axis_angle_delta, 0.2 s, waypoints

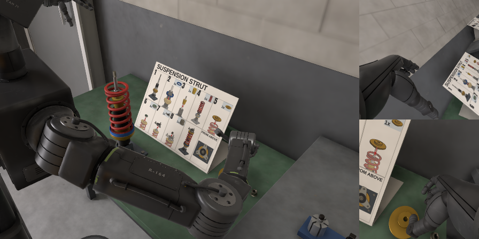R 587 -223 127, -2 37 -93, 99 10 2, 31, tips 13 10 91, 13 69 91, 5 37 63, -8 34 56, -18 33 50. L 401 450 461, 41 -43 -81, -71 41 -57, 81, tips 13 10 103, 18 -89 104, 3 -90 105, -11 -90 102, -24 -88 86. Base. Camera -37 -694 835, 51 63 -59, 78 -63 0

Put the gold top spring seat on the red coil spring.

right position: 0.5 -0.8 -4.9; rotation: -0.04 0.42 -0.91 2.9; gripper: 3.1; thumb: 0.0 -0.1 0.0; index: 0.0 0.0 0.0; middle: 0.0 0.0 0.0; ring: 0.0 0.0 0.0; little: 0.0 0.0 0.0
left position: 0.0 0.0 0.0; rotation: -0.97 0.09 -0.22 0.1
base: 0.0 0.0 0.0
